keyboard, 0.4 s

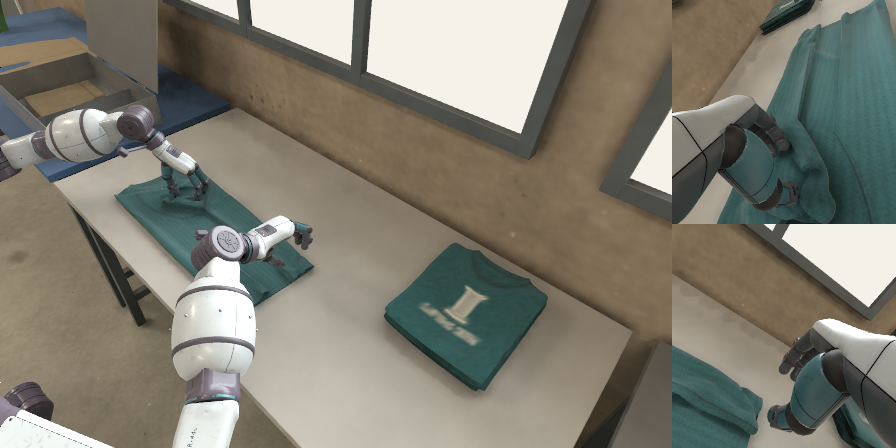R -95 793 757, 29 91 28, 65 -41 64, 50, tips 21 23 153, 30 93 155, 6 93 155. L -449 871 1081, 0 100 0, -99 0 16, 50, tips 21 -23 153, 30 -93 154, 6 -93 155. Base. Camera 1709, 2 68 74, 100 -3 0

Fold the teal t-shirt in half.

L> a4 s26
